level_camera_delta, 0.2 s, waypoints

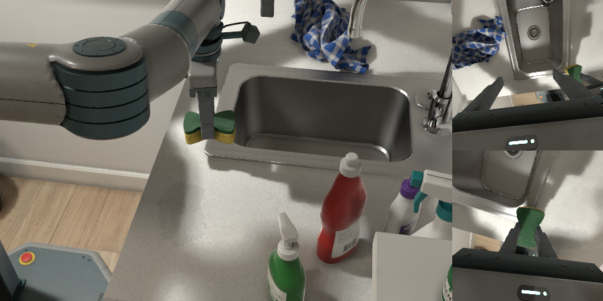R -58 755 846, 0 100 0, 0 0 -100, 37. L 71 584 1038, 0 100 0, -18 0 -98, 128. Camera 1001, -2 70 72, 100 3 0

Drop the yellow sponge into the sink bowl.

R537502526500503478499 L500500500500500500500
